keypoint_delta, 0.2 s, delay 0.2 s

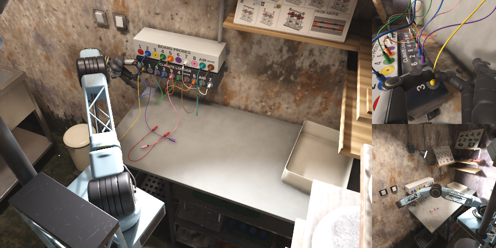R -264 1000 1372, 92 38 1, -38 91 16, 0, tips 0 -14 158, 30 99 175, 0 10 160, -30 98 175. Base. Camera 1239, -1 72 70, 100 2 0

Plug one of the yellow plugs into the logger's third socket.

R503500511498504502502496501t500518488i500497501m500471479r500496501 B500500500
